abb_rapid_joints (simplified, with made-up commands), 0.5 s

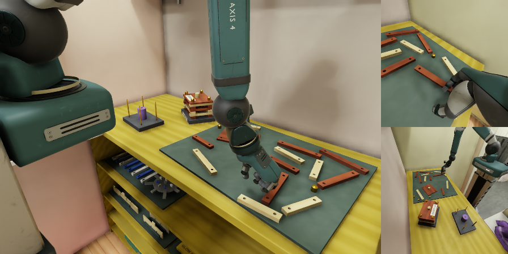R joints 50 49 126 -19 49, 370 -310 46, 33 32 -89, 1 -94 -33, 23, tips 15 20 124, 15 73 125, 7 43 74. Torso joints 756. Base. Camera -106 -461 424, 72 55 -42, 60 -80 -1
MoveAbsJ [49.7,49.0,125.7,-19.0,49.1], v10, fine, tool0;
g_MoveTo 22.7;
Set_thumb [15.2,20.3,124.4];
Set_index [15.2,73.0,125.0];
Set_middle [6.6,43.1,73.8];
Set_torso [756.0];
Set_base [0.0,0.0,0.0];

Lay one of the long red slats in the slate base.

MoveAbsJ [52.1,53.0,130.4,-46.3,46.7], v300, fine, tool0;
Set_thumb [15.4,20.5,124.4];
Set_index [15.1,73.2,125.0];
Set_middle [6.6,43.1,73.9];
Set_base [-0.2,0.0,0.0];
